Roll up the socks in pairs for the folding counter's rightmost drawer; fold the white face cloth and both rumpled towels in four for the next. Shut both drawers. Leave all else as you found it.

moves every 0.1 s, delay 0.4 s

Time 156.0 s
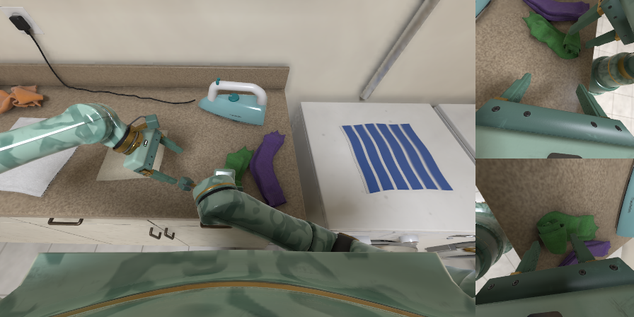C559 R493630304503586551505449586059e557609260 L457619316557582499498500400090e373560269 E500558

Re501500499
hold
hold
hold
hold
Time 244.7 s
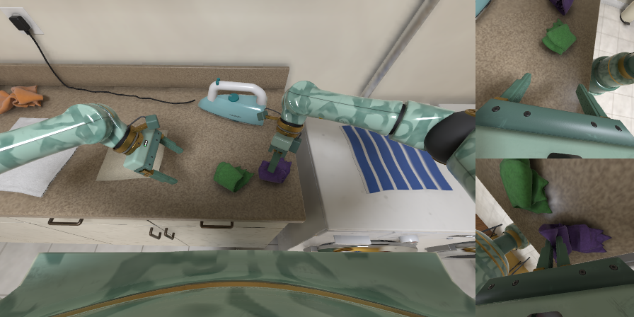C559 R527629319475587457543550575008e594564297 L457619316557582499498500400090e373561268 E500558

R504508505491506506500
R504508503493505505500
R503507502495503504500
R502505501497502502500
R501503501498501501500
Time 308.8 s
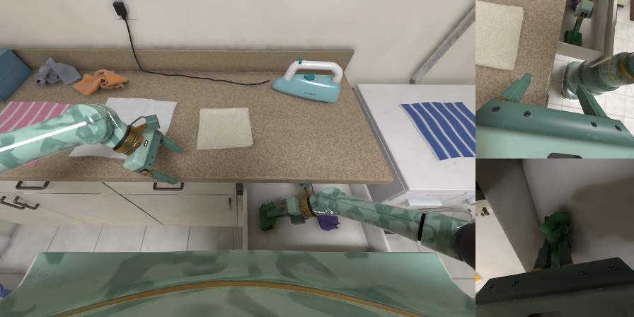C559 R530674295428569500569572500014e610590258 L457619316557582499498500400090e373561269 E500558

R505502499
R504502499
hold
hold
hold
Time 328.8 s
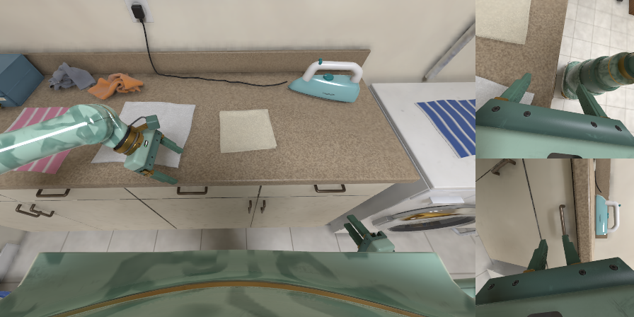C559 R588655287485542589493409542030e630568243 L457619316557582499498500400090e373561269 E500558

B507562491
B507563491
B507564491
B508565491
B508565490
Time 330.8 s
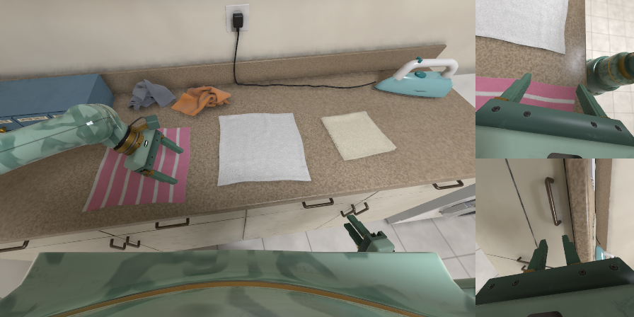C559 R589655287485542589492409542030e631568243 L458619316557582499498500400090e374561269 E500558

B502514498
B501509499
hold
hold
hold
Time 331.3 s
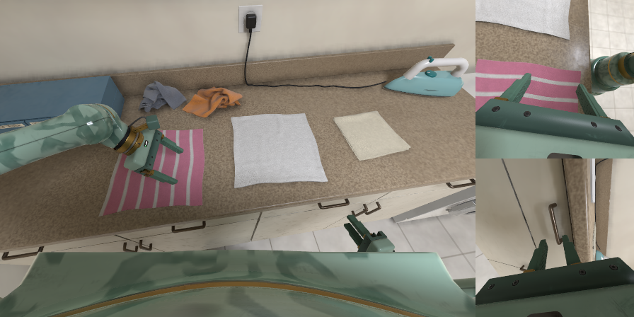C559 R589655287485542589492409542030e631568243 L458619316557582499498500400090e374561269 E500558

hold
hold
hold
R499501503
R499503506
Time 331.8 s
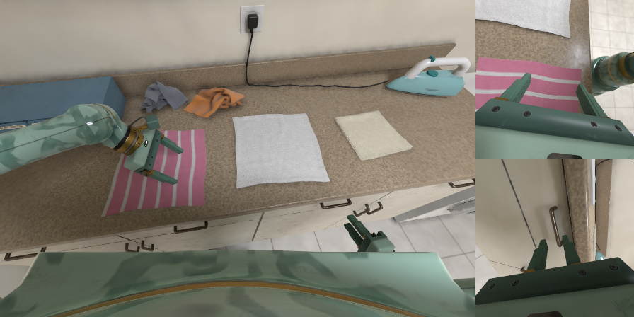C559 R589655287485542589493409542030e630568243 L457619316557582499498500400090e373561269 E500558

R498504510
R497506513
R496507516
R497507517
R497507517
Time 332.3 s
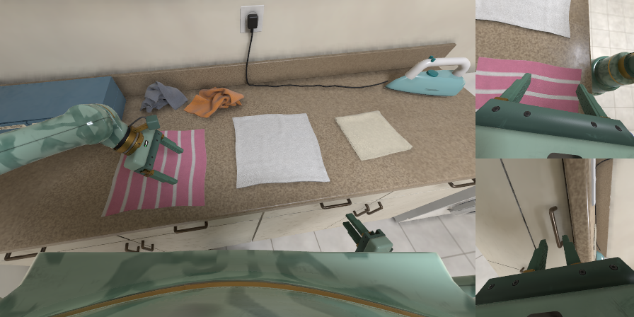C559 R588656289485542589493409542030e630569244 L457619316557582499498500400090e373561269 E500558

R496508517
R496508516
R497507515500501501500
R498505512
R498503508
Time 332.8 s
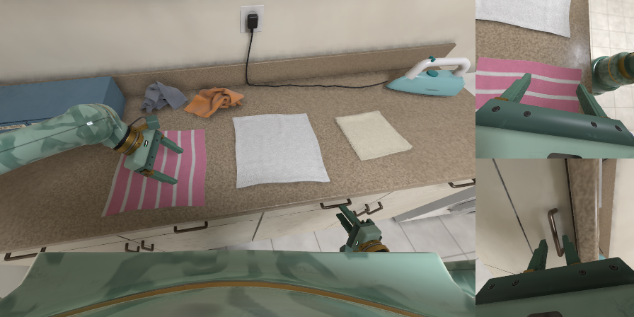C559 R586660298485542589492409541030e627572248 L457619316557582499498500400090e373561269 E500558

hold
R500500501
hold
hold
R500500499500500500470
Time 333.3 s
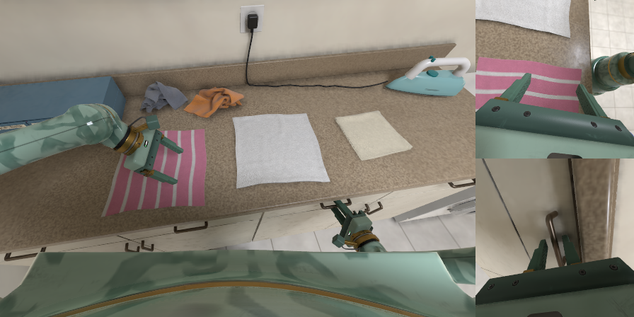C559 R585663303485542590494409541030e625575250 L457619316557582499498500400090e373561269 E500558

hold
hold
R500501499
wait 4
R500501497
R501501493
R502501487
R503501480499500500500
R504501476
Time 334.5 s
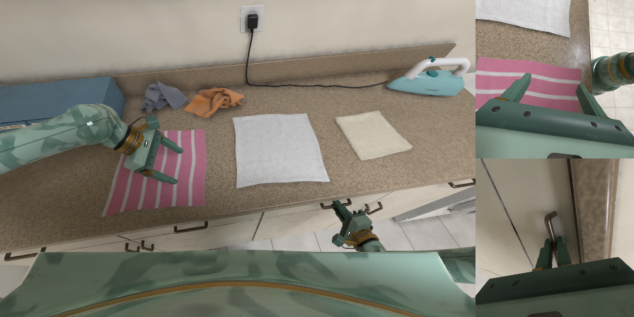C559 R585662304485541590493409541010e625575250 L457619316557582499498500400090e374561269 E500558

R504501474
R505501474
R505501474
R505501473
R505501473
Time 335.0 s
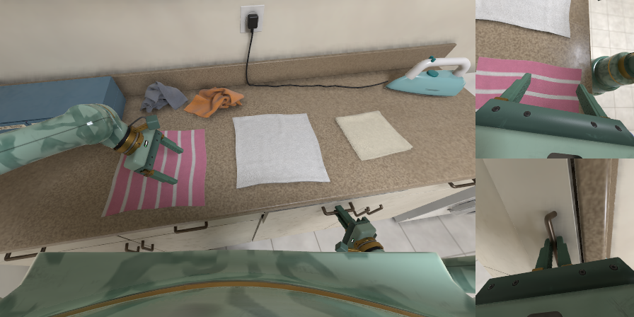C559 R587662296486541590493409541010e626574246 L457619316557582499498500400090e374561269 E500558

R506501473
R506501474
R506501474
R506501474
R506501473
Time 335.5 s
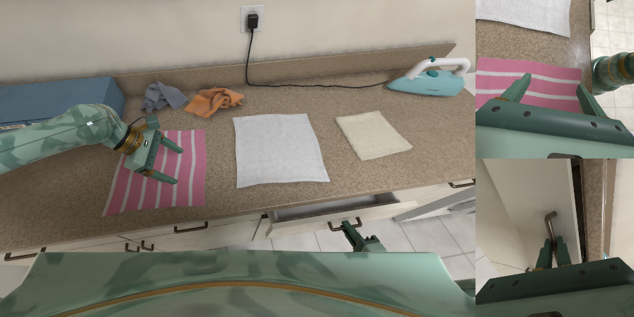C559 R588662283485541590493409541010e627574241 L457619316557582499498500400090e374561269 E500558

R507501473
R507501474
R507501474
R507501474
R507501473
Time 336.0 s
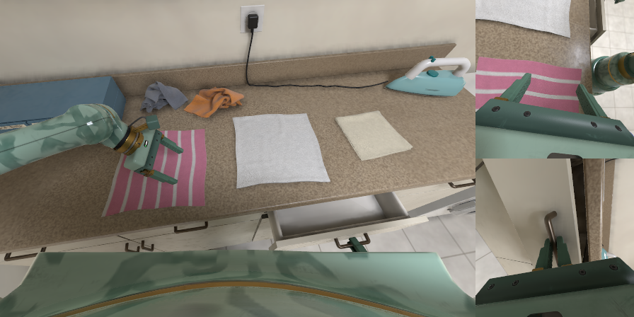C559 R590662270485541590493409541010e627575235 L457619316557582499498500400090e374561269 E500558

R507501473
R508501473
R508501474
R508501474
R508501475
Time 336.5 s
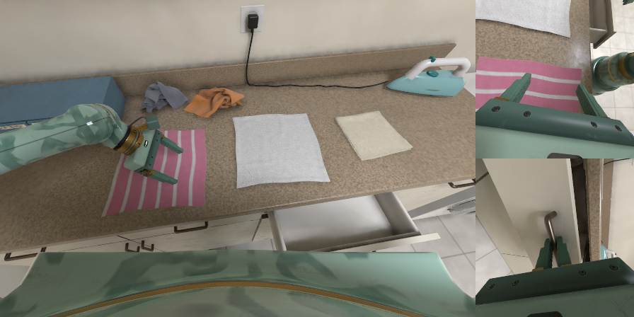C559 R592662257485541590493409541010e627576230 L457619316557582499498500400090e374561269 E500558

R508501476
R507501480
R507501484
R506501490
hold
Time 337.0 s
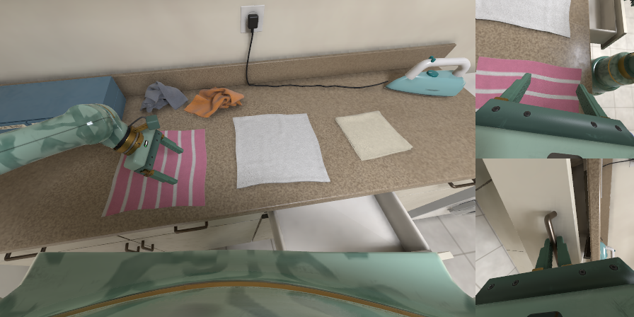C559 R594662245485541590493409541010e625578224 L458619316557582499498500400090e374561269 E500558

hold
hold
R505501498
R505501495
R506501493
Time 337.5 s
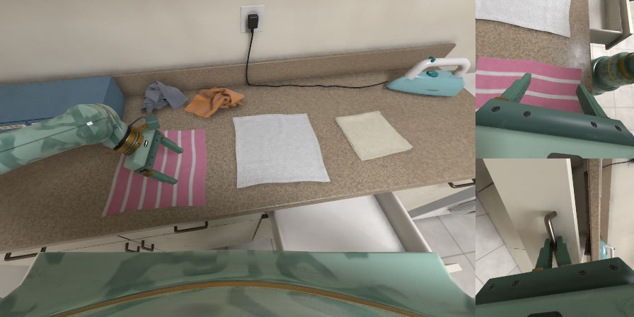C559 R595662239485541590493409541010e625578222 L458619316557582499498500400090e374561269 E500558

R506500493
R506500493
R506500493
R506500493
R506500493
R506500493
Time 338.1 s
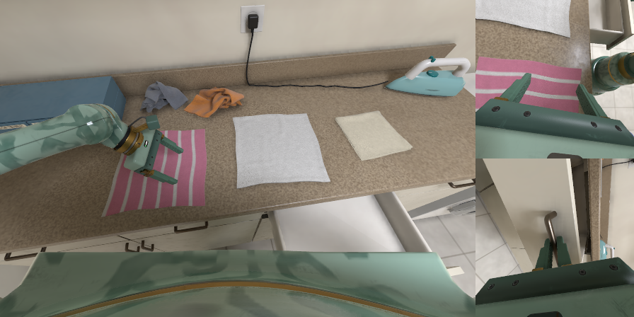C559 R595662237485541590493409541010e624579221 L458619316557582499498500400090e374561269 E500558

R506500493
R506500493
R506500492
R506500492
R506500493
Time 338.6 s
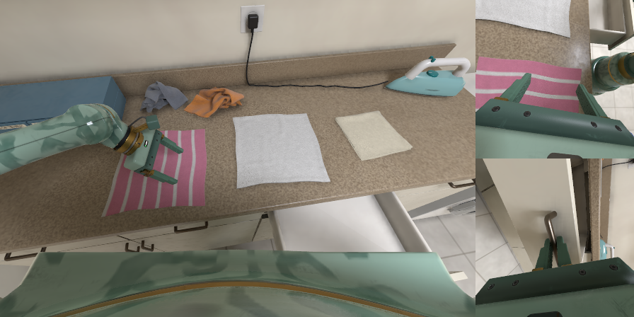C559 R596662234485541590493409541010e624579219 L458619316557582499498500400090e374561269 E500558

R506500494
R506500493
R506500494
hold
hold
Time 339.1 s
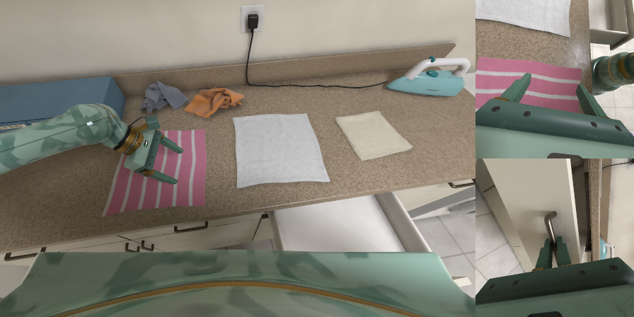C559 R596662231485541590493409541010e623579218 L458619316557582499498500400090e374561269 E500558

hold
R501500500500500500500
hold
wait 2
R500500500
hold
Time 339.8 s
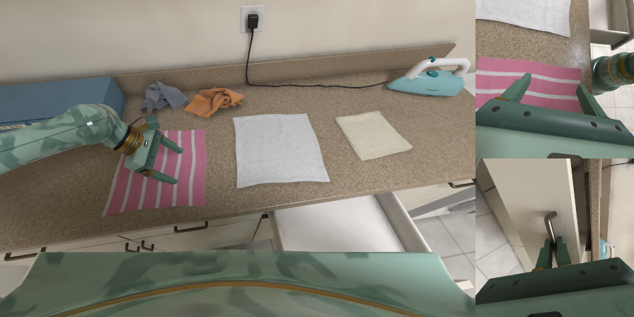C559 R596662230485541590493409541010e623580217 L457619316557582499498500400090e374561269 E500558

hold
hold
R500500500500500500508
hold
R500500500500500500510
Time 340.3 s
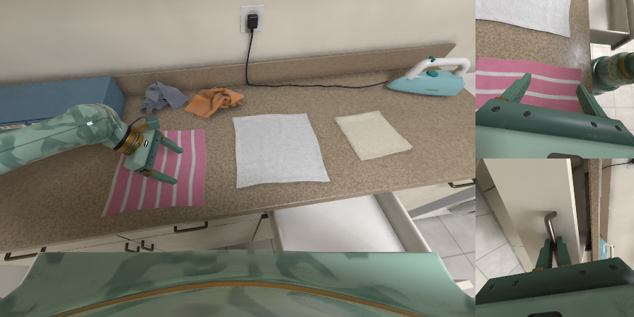C559 R596662230485541590493409541010e623580217 L457619316557582499498500400090e373561269 E500558

R500500500500500500508
R500499500500500500508
hold
hold
hold
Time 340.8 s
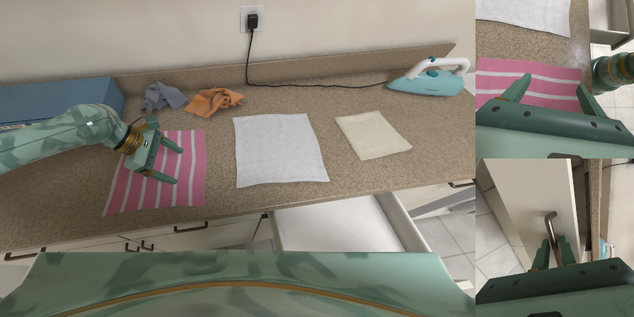C559 R596662230485542590493409541019e623580217 L457619316557582499498500400090e373561269 E500558

R501499498
R504496490499501500500
R507493482
R506491478
R504491480
R502494488
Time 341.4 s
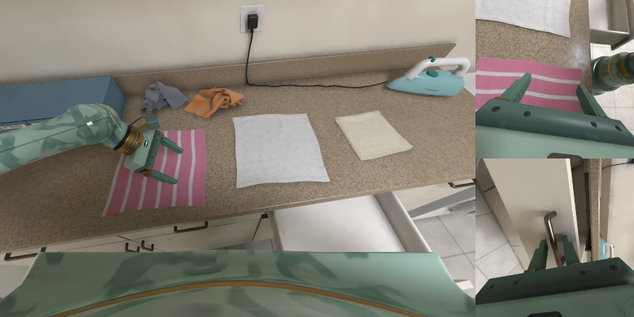C559 R597661228485542590493409541028e623579216 L457619316557582499498500400090e373561269 E500558

hold
hold
hold
hold
R501492501
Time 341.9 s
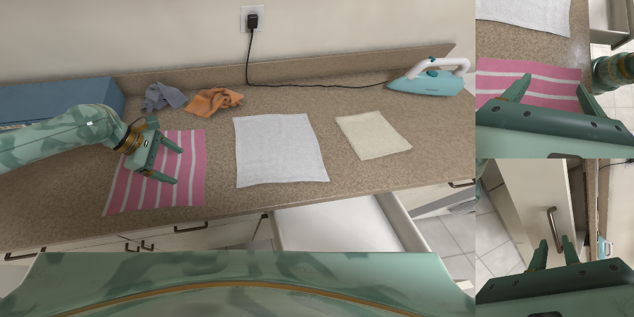C559 R599658220485542589494409542028e623577212 L457619316557582499498500400090e374561269 E500558

R502484502501500500503
R504474503 L499500500
R505467505
R505462508500499500500 L500500500
R504462512 L502500501500500501497
R503468521498500500500 L505499503500500502500
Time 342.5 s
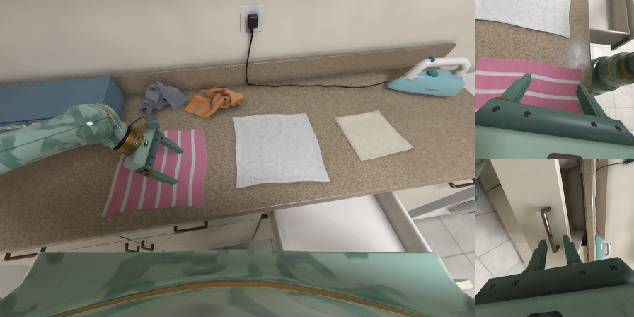C559 R600652221486542590494409541031e626573214 L457619316557582499498500400090e373561269 E500558

R502475529497500499503 L508499505500499503500
R500481536496500499500 L511499507500499504500
R499485540495501499500 L512499508500499505495
R499486542494501500500 L512499508500500505500
R499486542494500500500 L512499508500500505497
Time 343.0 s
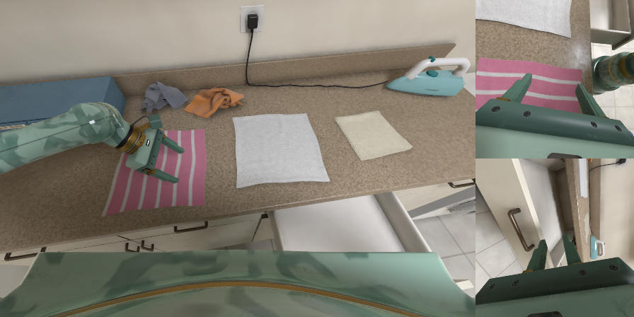C559 R602635230486545588493411544034e635556222 L459619317555583500499500400087e375561271 E500558

R499486542494500499500 L512499508500499505500
R498487542494501499503 L513498508500499505497
R497487542494501499500 L513499508500499505500
R497488541493501499500 L513499508500499505500
R494490541492501499500e497473502 L513500508500500505500
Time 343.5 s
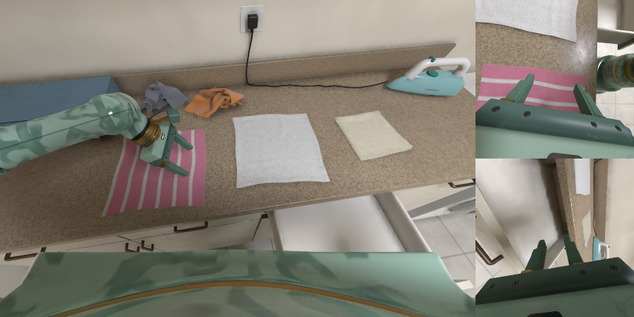C559 R601628252488554583492416554034e638537231 L466619322548588500500500400079e381563279 E500558

R491493541490501499500 L513500509500500505495
R488495540489501499500 L513501509500499505500
R486496539488501499503 L514500510500499505497
R484496539488501499500 L515501510500499505500
R484497539487501499500 L514501510500499505500
